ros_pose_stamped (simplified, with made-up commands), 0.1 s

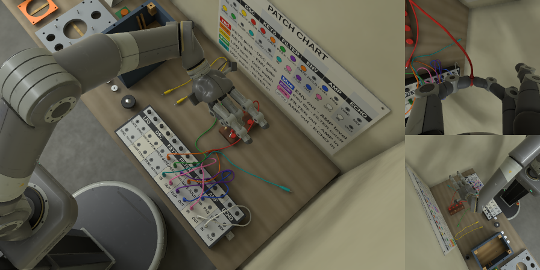R 604 -265 290, -11 -79 -60, -2 -60 80, 3, tips 0 -15 159, 30 100 174, 0 11 161, -30 100 174. Base. Camera 311 -425 1184, 23 22 -95, 66 -75 -2
pose: {position: {x: 0.6041, y: -0.2652, z: 0.2897}, orientation: {x: 0.893, y: -0.033, z: -0.047, w: 0.447}}
gripper: {position: 0.0028}
thumb: {thumb_x: 0.0000, thumb_y: -0.0154, thumb_z: 0.1586}
index: {index_x: 0.0303, index_y: 0.1004, index_z: 0.1737}
middle: {middle_x: 0.0000, middle_y: 0.0107, middle_z: 0.1607}
ring: {ring_x: -0.0303, ring_y: 0.1001, ring_z: 0.1736}
base: {forward: 0.0000, left: 0.0000, turn_left: 0.000}

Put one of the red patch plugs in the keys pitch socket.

pose: {position: {x: 0.5965, y: -0.2356, z: 0.3334}, orientation: {x: 0.853, y: -0.173, z: 0.037, w: 0.491}}
gripper: {position: 0.0000}
thumb: {thumb_x: 0.0000, thumb_y: 0.0016, thumb_z: 0.1476}
index: {index_x: 0.0303, index_y: 0.1002, index_z: 0.1743}
middle: {middle_x: 0.0000, middle_y: -0.0153, middle_z: 0.1427}
ring: {ring_x: -0.0303, ring_y: 0.0991, ring_z: 0.1746}
base: {forward: 0.0000, left: 0.0000, turn_left: 0.001}
